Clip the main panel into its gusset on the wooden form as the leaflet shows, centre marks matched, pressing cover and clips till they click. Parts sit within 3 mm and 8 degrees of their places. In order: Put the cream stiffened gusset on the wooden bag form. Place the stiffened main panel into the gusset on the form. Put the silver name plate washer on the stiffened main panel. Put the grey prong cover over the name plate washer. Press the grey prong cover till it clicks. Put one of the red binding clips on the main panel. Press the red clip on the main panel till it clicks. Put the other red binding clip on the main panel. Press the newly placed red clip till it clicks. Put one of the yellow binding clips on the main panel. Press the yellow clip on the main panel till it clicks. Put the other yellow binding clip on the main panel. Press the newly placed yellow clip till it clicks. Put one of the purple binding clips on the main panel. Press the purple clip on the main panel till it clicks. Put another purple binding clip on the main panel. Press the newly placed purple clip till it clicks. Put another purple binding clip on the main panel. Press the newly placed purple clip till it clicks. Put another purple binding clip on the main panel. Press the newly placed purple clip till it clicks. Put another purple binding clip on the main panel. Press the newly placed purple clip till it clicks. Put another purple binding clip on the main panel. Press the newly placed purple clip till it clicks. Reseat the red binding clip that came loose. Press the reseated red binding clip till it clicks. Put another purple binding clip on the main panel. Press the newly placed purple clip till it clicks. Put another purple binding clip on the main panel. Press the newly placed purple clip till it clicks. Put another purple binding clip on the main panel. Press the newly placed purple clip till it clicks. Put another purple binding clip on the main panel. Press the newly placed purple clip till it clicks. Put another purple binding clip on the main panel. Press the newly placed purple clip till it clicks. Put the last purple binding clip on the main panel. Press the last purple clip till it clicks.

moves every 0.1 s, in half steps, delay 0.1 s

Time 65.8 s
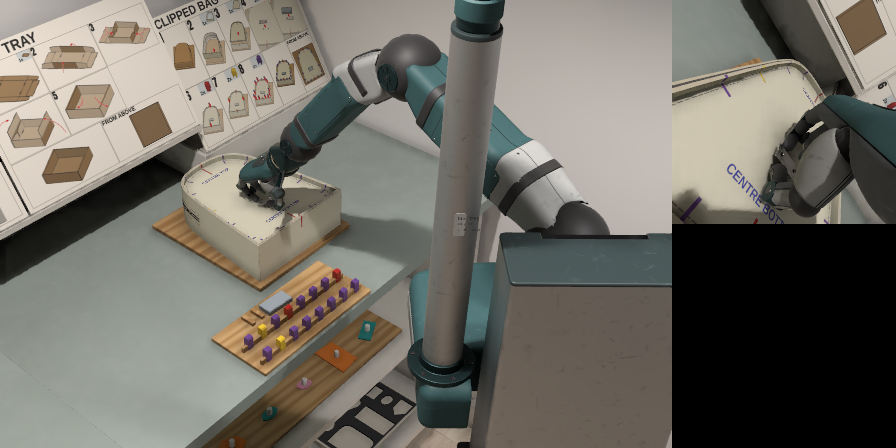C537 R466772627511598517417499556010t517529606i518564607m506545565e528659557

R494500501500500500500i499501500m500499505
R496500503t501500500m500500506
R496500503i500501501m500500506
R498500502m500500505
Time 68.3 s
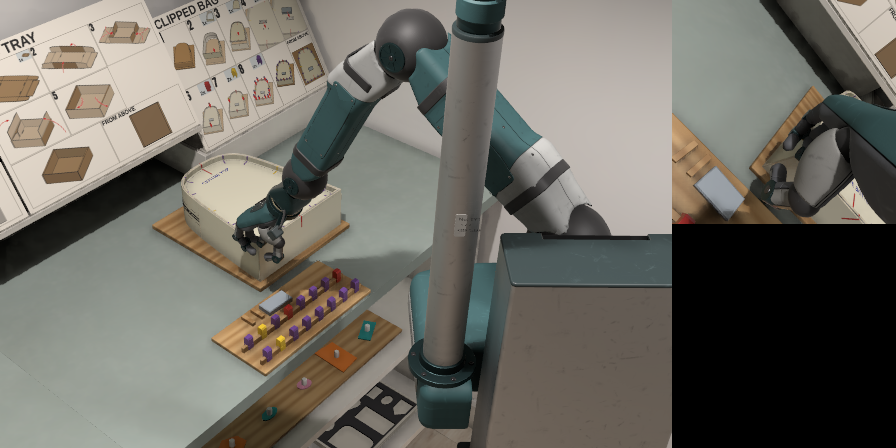C537 R468770583509600500418508556011t517529606i517565608m506544574e525643541

R499522492
R500508498
hold
hold
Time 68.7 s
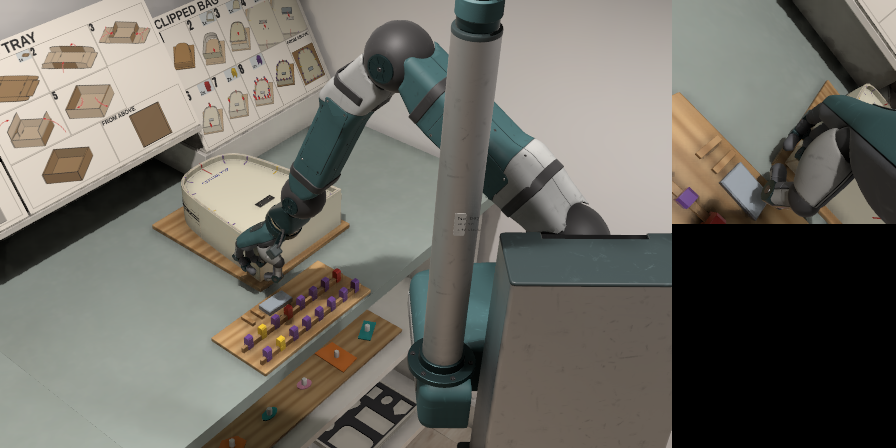C537 R468779579510599497418510556011t517529606i517565608m506544574e523646541

Rt500495507i503493502m499495501
Rt502497509i503492502m499499506
Rt502496509i503492502m500500507
Rt501493508i502492501m500501508
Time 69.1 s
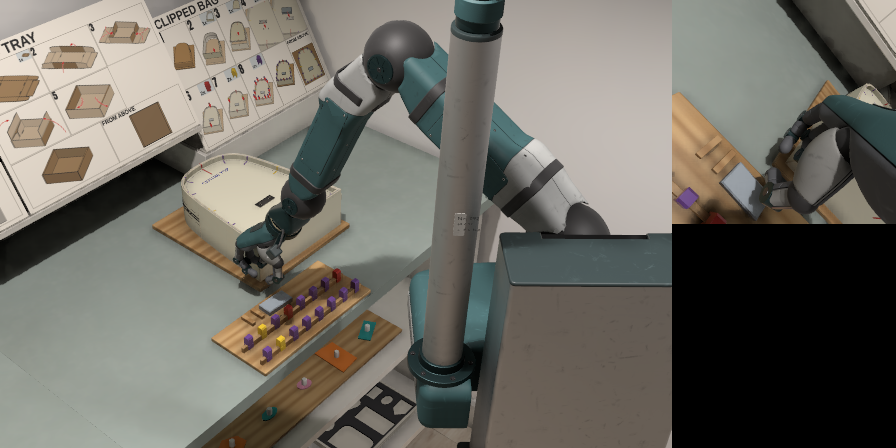C537 R468779579510599497418510556010t518525614i520559610m505541578e523646541

Rt499489507i500492501m500499506
Rt499487506i500492501m500499506
Rt498486504i499492500m500499506
Rt498486503i499492500m500499506
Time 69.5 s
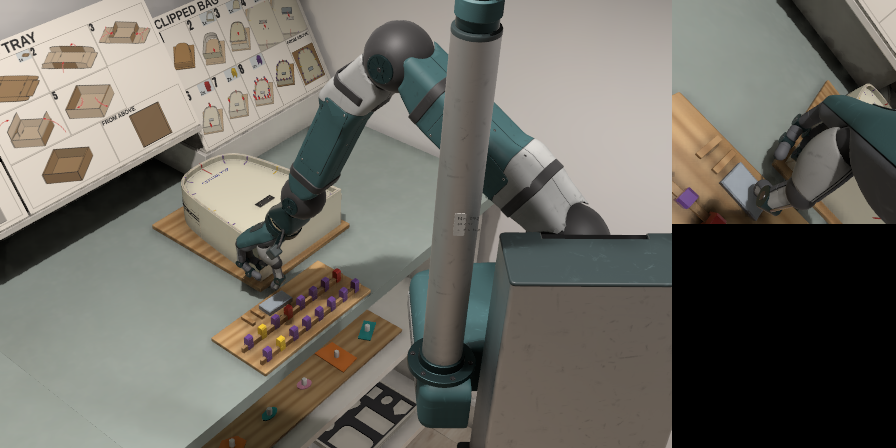C537 R468779579510599497418510556016t518515622i521551611m506541585e523646541

Rt498488502i499492500m500499505
Rt499490501i500492499m500499506
Rt499491500i500496501m500500506
Rt499493499i500499503m500500506
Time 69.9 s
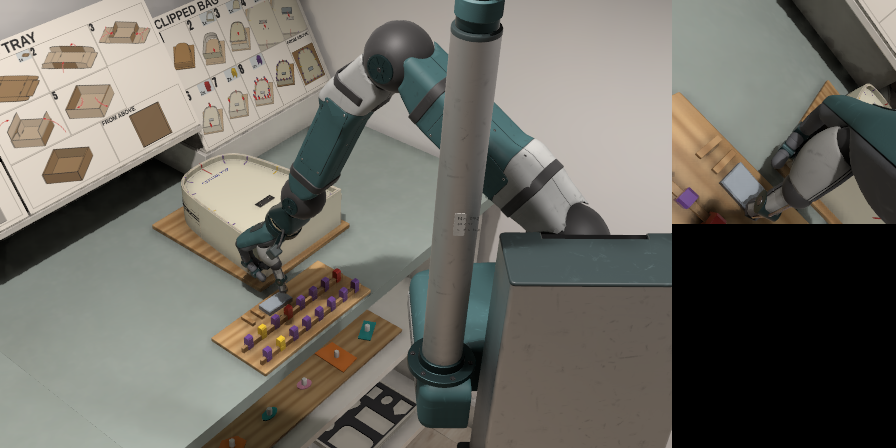C537 R468779579510599497418510556027t516497625i520540611m506540594e523646541

Ri500500501m500500502
R500508498i500501502m500500502
R500516498500502502500t500499500i500502502m500500502
R500526498
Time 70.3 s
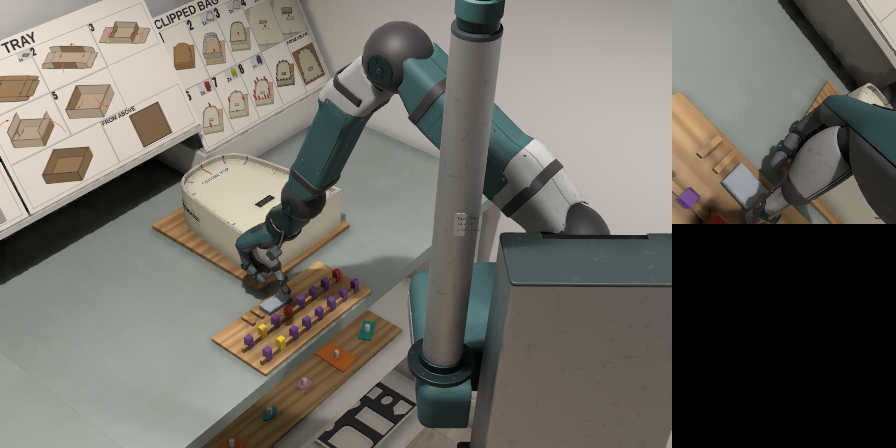C537 R468780579510599497418510556033t515492624i520540614m506540599e522647541

R500532500i500502502m500500502
R500532500m500501502
R500528500500500500500i500501502m500501502
R500522500i500501502m500501502
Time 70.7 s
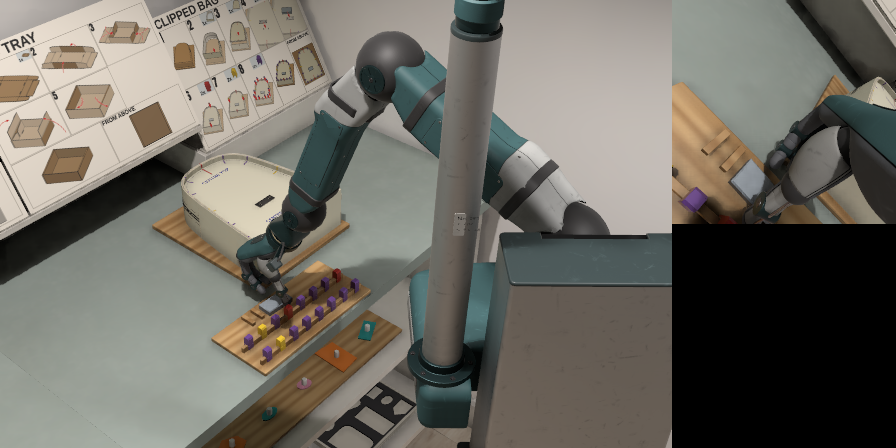C537 R467786579509600497418510557035t515492624i520542617m506540601e520651543

R500518500i500502502m500500502
R500510500
Rm500500502
Rm500500502
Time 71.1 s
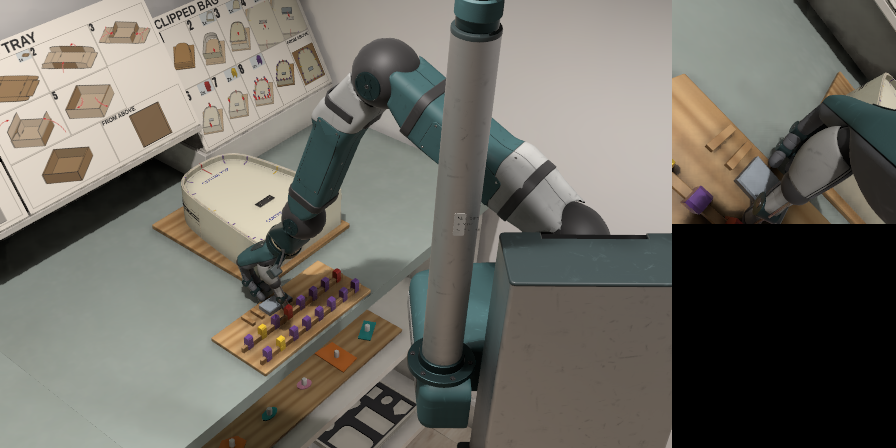C537 R467789579509599497418510557036t515492624i520544619m506541605e519654544

Rm500500502
Rt499498499m500501502
Rt497503500m500501502
Rt497509501m500501502
Rt499512502m500501502
Rt500512501m500501502
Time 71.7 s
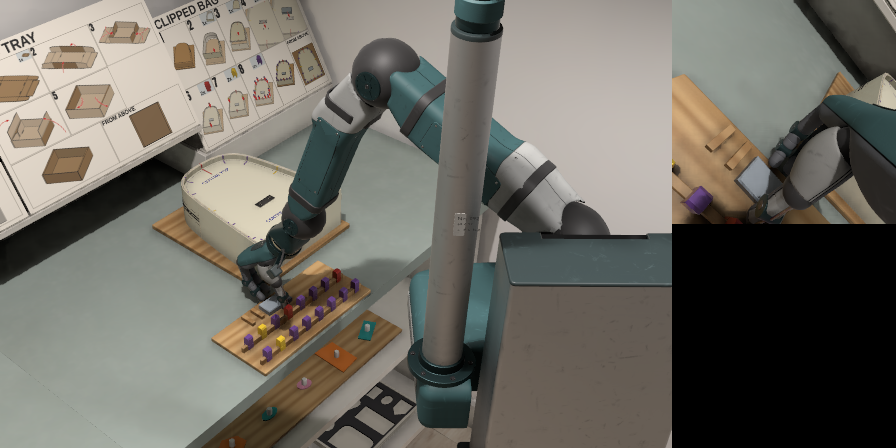C537 R467789579509600497418510557031t512497625i520544619m506542608e519654544

Rt501511501
Rt501513500i500501500m500500502
Rt502515500i501499500
Rt502515500m500501502
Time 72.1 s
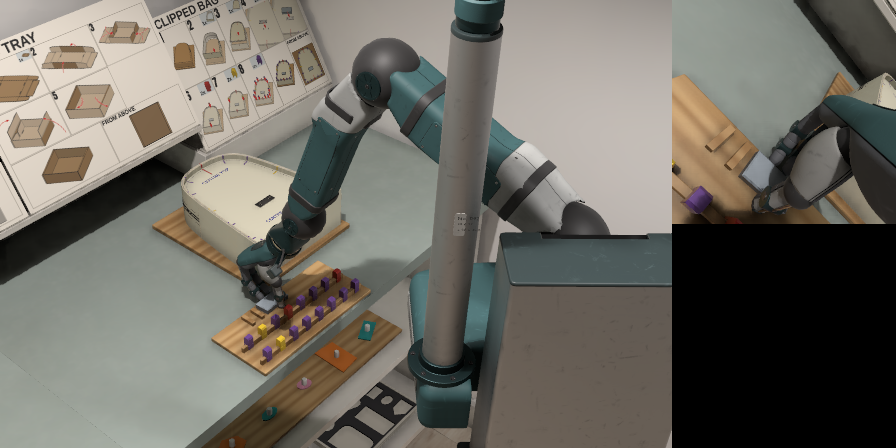C537 R467789579509600497418510557024t513505625i520547620m505542610e519654544

Rt503515499i500495498m500501502
Rt504514499m500501502
Rt505514499m500501502
hold
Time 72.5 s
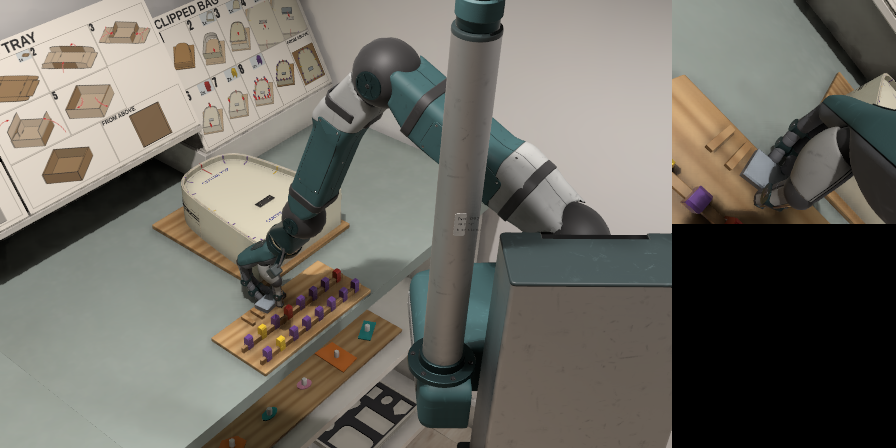C537 R467789578509600497418510557022t513510625i521549622m505543613e519654544

hold
R500496500
R500490500
R500482500
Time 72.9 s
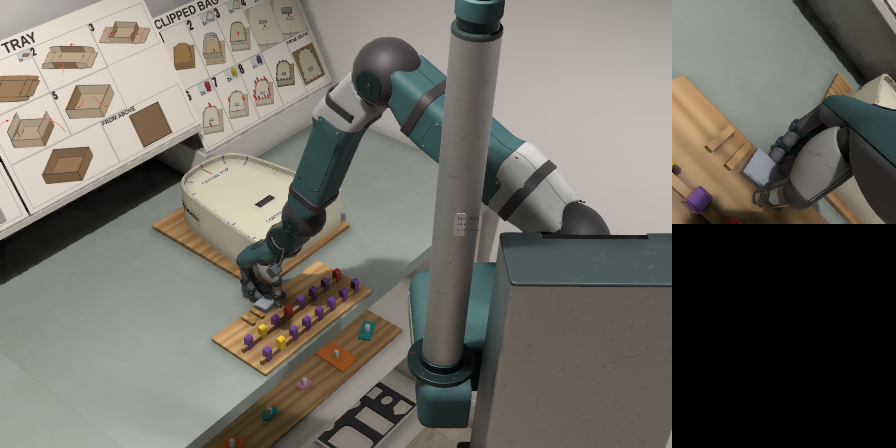C537 R467788579509600497418510557022t515510625i521551622m505544613e519654544

R500476500
R500464500t500510499m500501502
R500450500t499509499
R502432500500502500500m500501502
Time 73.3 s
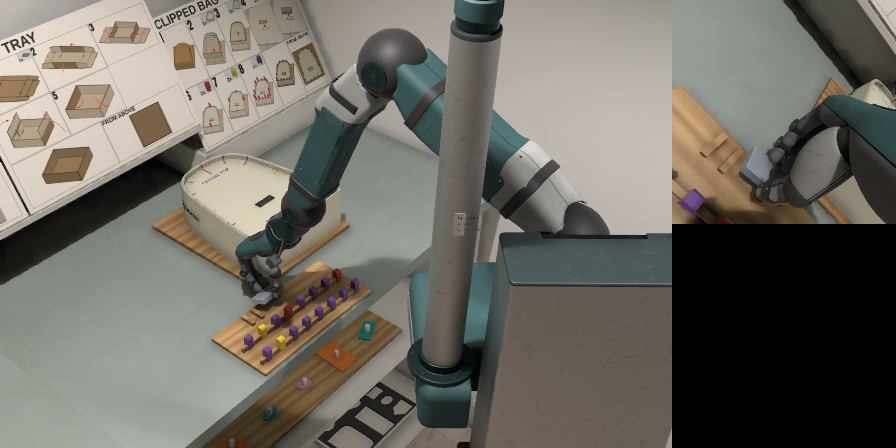C537 R467783579509600497418510557018t515514625i521550622m505544614e521650543

R503420504498504500500m500501502
R498404518498506500500
R497402541498508500500t502503500m500501502
R492428578500510500500t502501500
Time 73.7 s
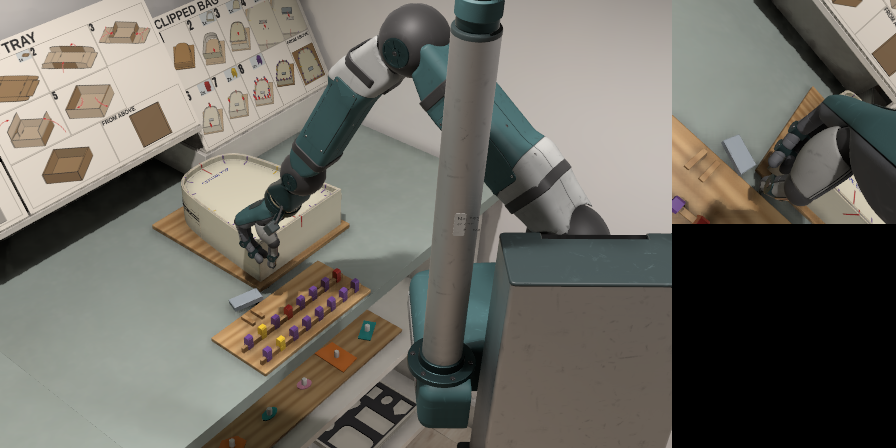C537 R467764581508600496420509559007t514522624i520544619m505546617e527639538

R486466611502510498500
R485492631502510498500
R485498635504510497500
R489498631504508497500
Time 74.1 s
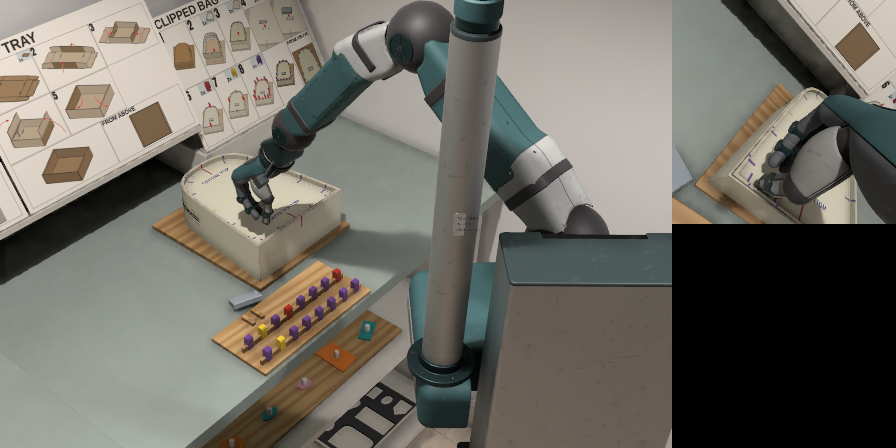C537 R465757600509599496424510565007t516523624i520543619m505546618e530640544

R488500625504508499500
R490506608502508500500
R493510586502506500500
R497516551
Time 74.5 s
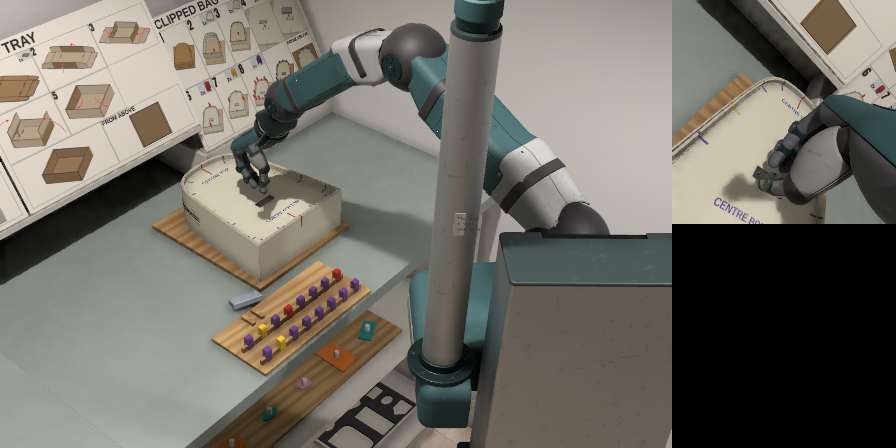C537 R462758627511599496429511570007t516523624i520543619m505546618e529654555

R499520522
R501514506
hold
hold
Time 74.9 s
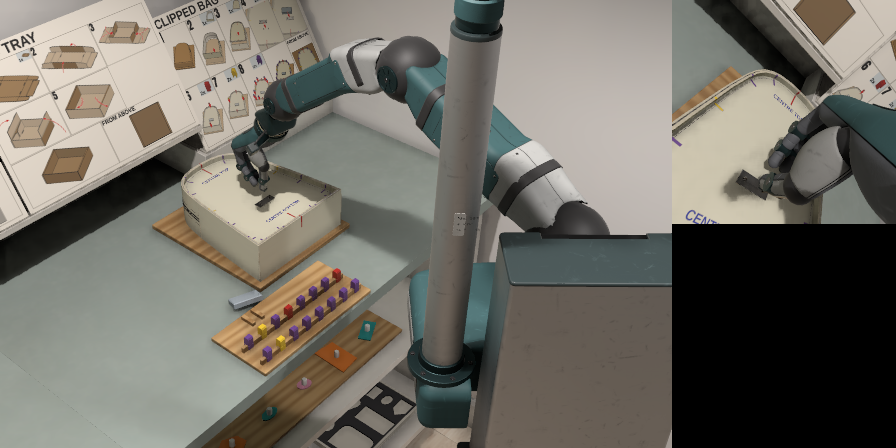C537 R462761632511599497430510570007t516523624i520543619m505546618e528660558

Rt499492500i500504502m499502502
R500500500t501489500
Rt501489500
Rt501492500i500502501
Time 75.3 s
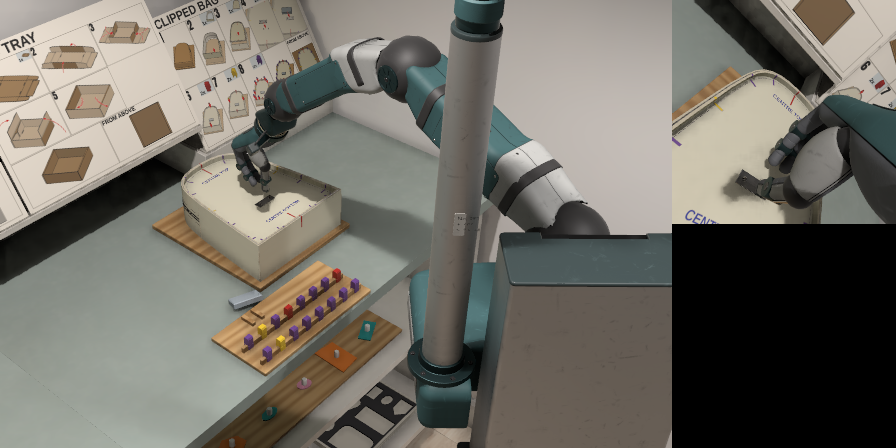C537 R462761632511599497429510570015t516517624i520546620m504548620e528660558

Ri500501501
Rt500497500
Rt499497500i500501501
Ri500501501
Rt500498500
Rt500498500
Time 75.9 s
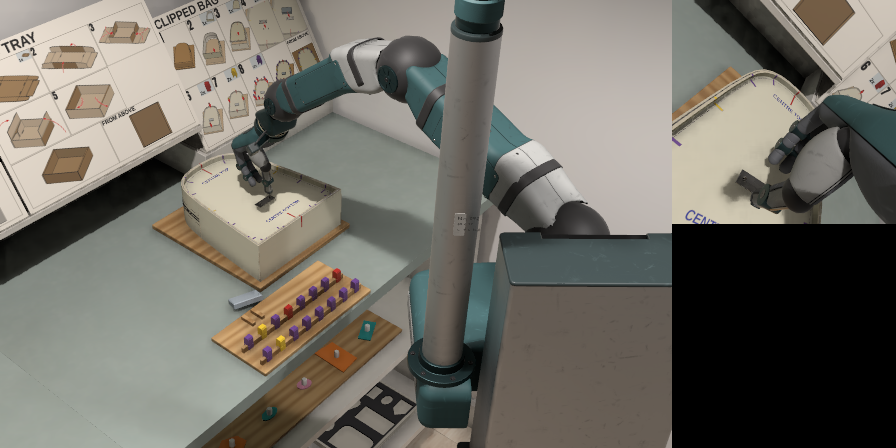C537 R462761632511599497429510570026t516508624i520549622m504548620e528660558

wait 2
R498500488498502500500t500499500
R496500472496502503500t500499500
R491498447494504503500t500499500
R488498423490504503500t500499500
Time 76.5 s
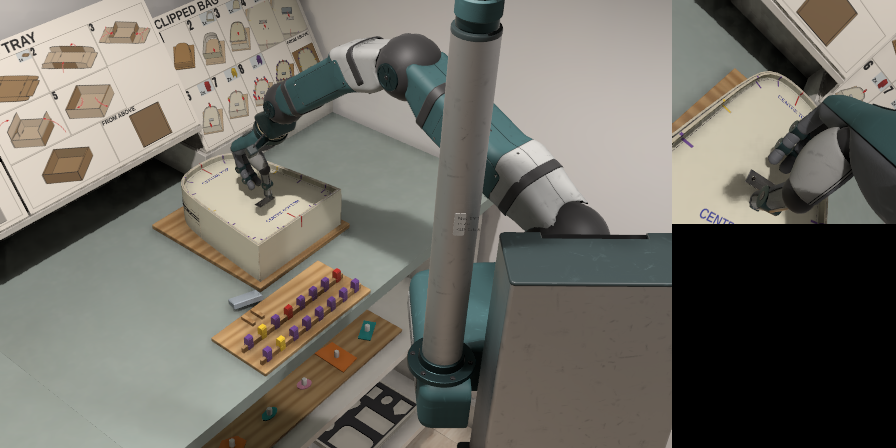C537 R461761628510599495430510571028t516506624i520549623m504548620e528659557

R485500399486506502500t500499500
R481500386484508502500t500499500
R480502380484510502500t500499500
R481512384484510502500t500499500
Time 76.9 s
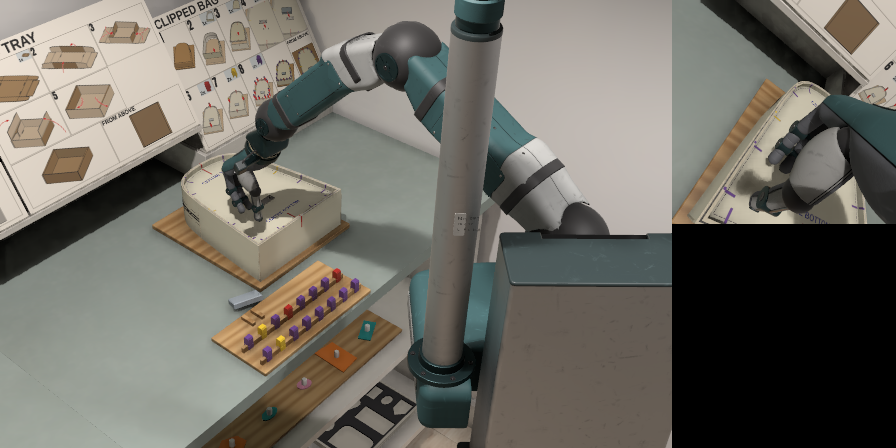C537 R458761610508599487433515573029t516505624i520549623m504548620e526651550

R483542399484510500500
R485574419484510498500t500499500
R489590445488510498500
R492588467492508497500t500499500
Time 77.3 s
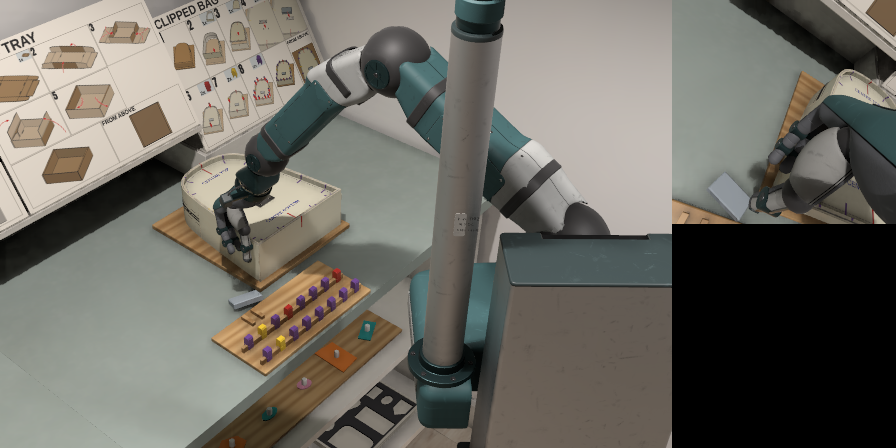C537 R454771587506596474439524576030t516504624i520549623m504548620e522650544

R496566482
R499540492498502500500t500499500
R500518498
Rt500499500
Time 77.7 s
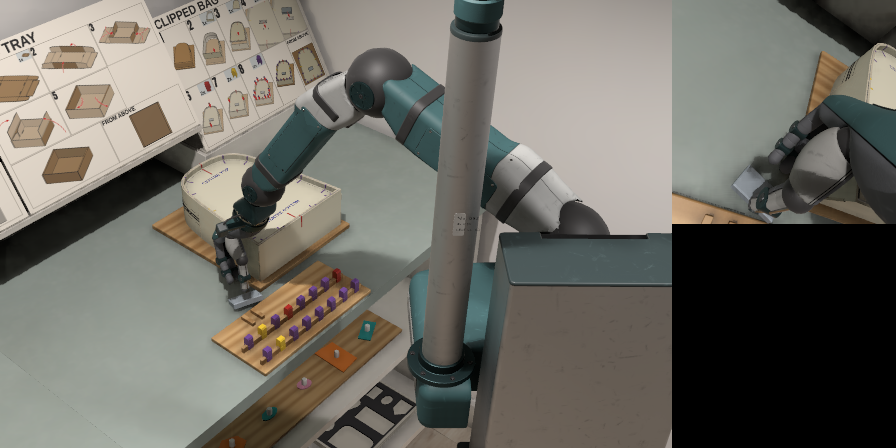C537 R454783584506596471441527576030t516503624i520549623m504548620e517659545

hold
Rt500499500
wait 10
Rt501501501
hold
hold
Rt500500501
Rt500499500
Rt500497500
Rt500496500
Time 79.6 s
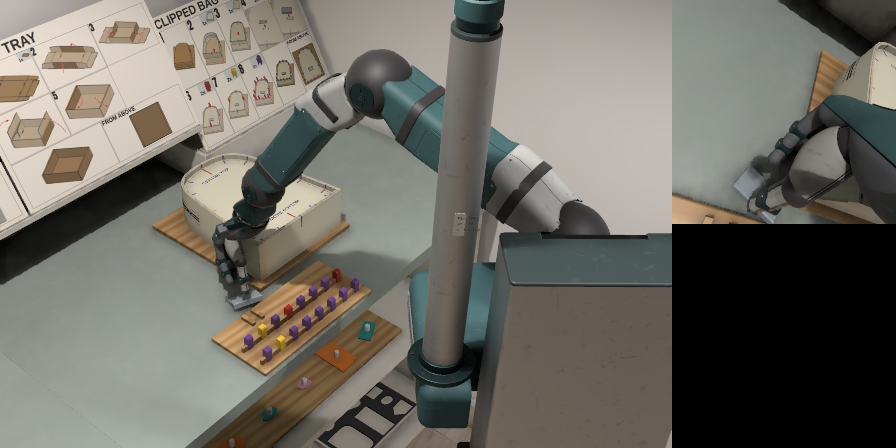C537 R454784584505596471441526577032t516502626i520549623m504548620e517659545

hold
Rt499496499
Rt499494499
Rt499494499
Rt499495499
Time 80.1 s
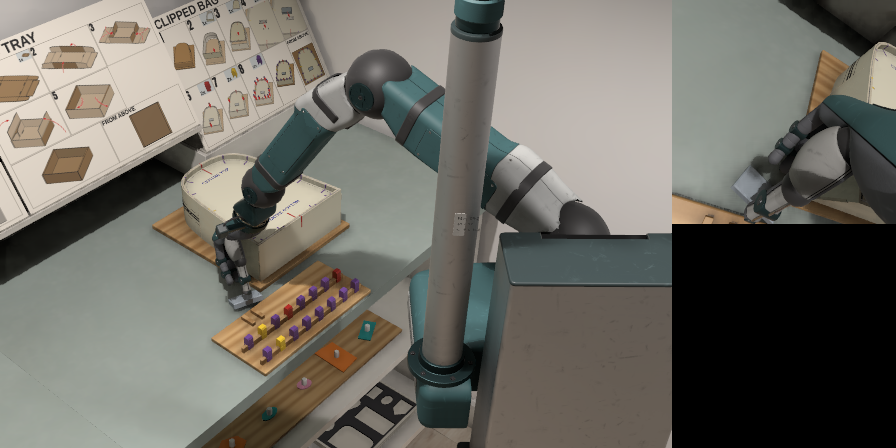C537 R454784584505596471441526577038t515496625i520549623m504548620e517659545

R502502500t500498499
R504510497498502498500
R506520497
R505524495498502498500
R505524495
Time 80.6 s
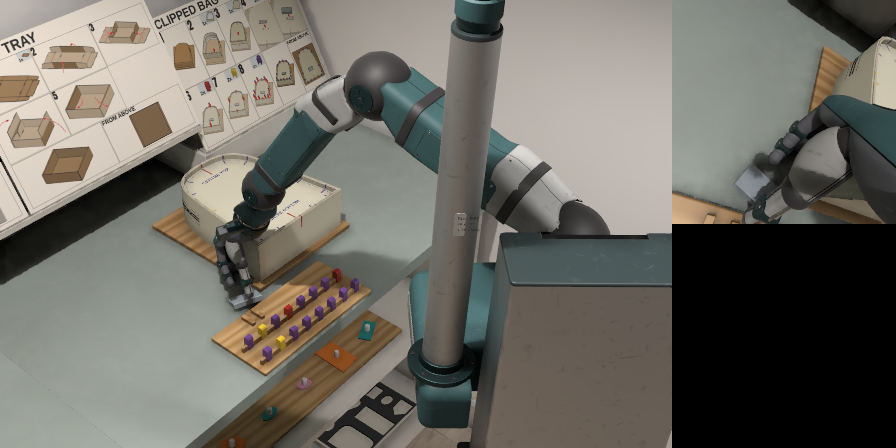C537 R454786584506595470442528577042t515492624i520549623m504548620e516660545

R503520496
R503518496
R503512496
R503506496
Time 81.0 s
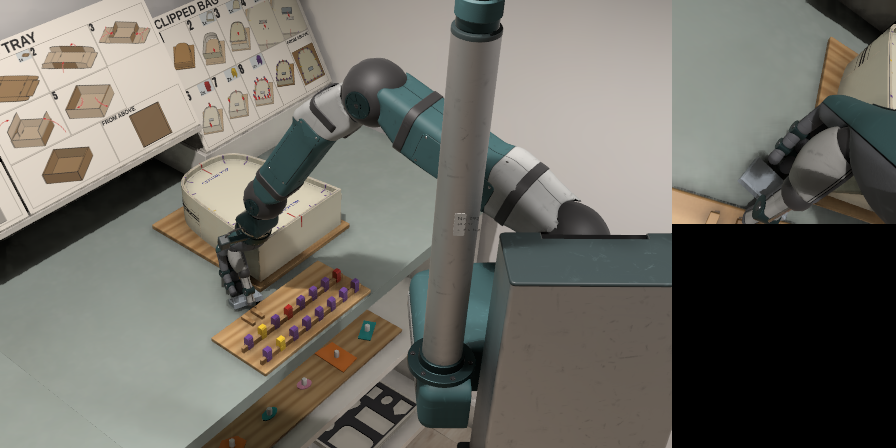C537 R455790583506595470443528577042t515492624i520549623m504548620e515663546

Rt500502501i500501500
Ri501501501
Rt501502501
hold
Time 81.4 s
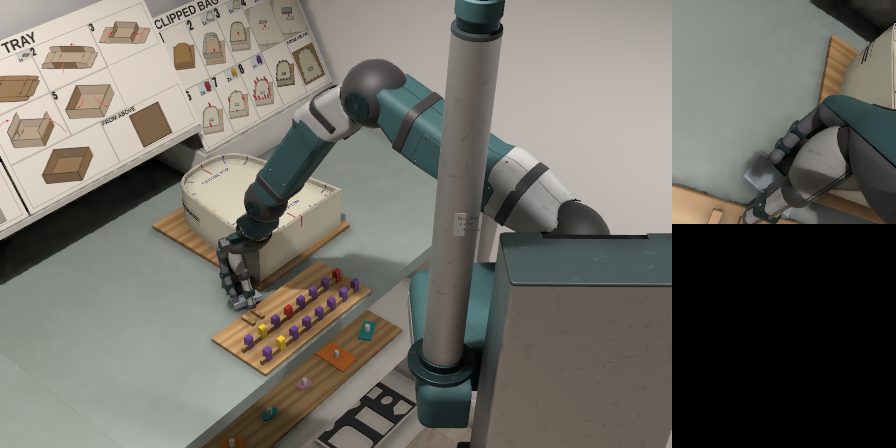C537 R455791582506595469443528577041t515493624i521549623m504548620e515663546

R502502498500500500500t501500500i500501500
Rt500499499i499502500
Rt494499499i500503500
Rt492500499i499503500
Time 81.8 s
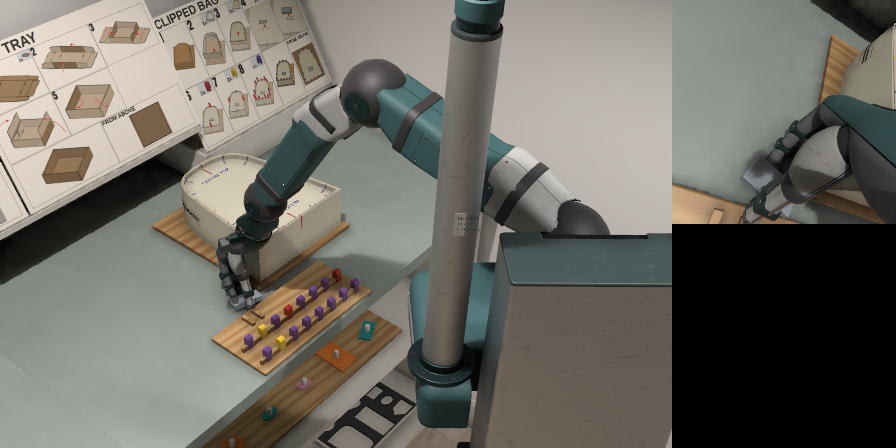C537 R455791582506595469443529577040t515494625i521550623m504548620e515663546

Rt492500499
Rt492500499i500500501
Rt495500499i501497500
Rt500499500i500497500
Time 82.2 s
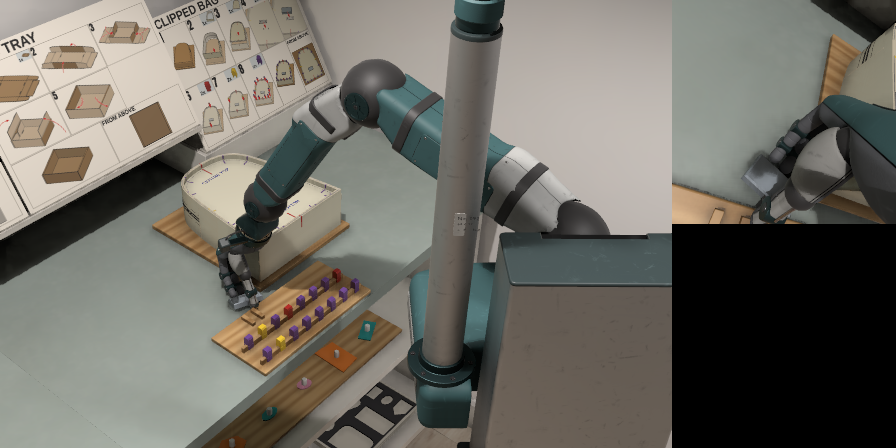C537 R455791582506595469443529577040t507494624i520551622m504548620e515663546

Rt503499500i500497499
Rt504499500
Ri501501501
hold
